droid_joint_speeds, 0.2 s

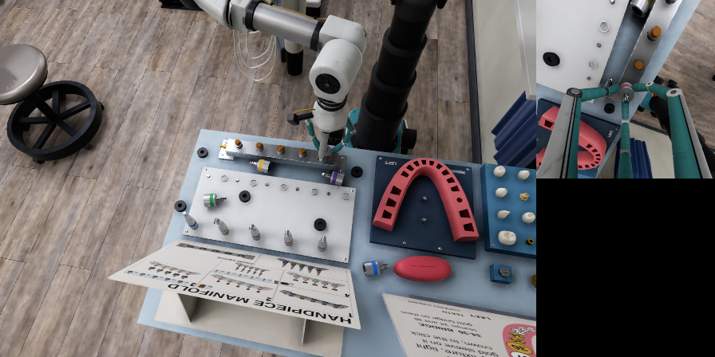R joints 60 53 -85 130 64 -87 -99, 420 -171 58, 0 0 -100, -100 8 0, 26, tips 0 -18 199, 18 10 199, -18 10 199. Torso joints 490. Base. Camera 905 -146 868, -42 -17 -89, -22 97 -8

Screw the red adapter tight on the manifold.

[-0.21, -0.03, 0.24, -0.01, -0.05, -0.12, 1.97, 0.94, 0.000, 0.000, 0.000, 0.000, 0.000, 0.000, 0.000, 0.000, 0.000, 0.000, 0.000, 0.000, 0.00]
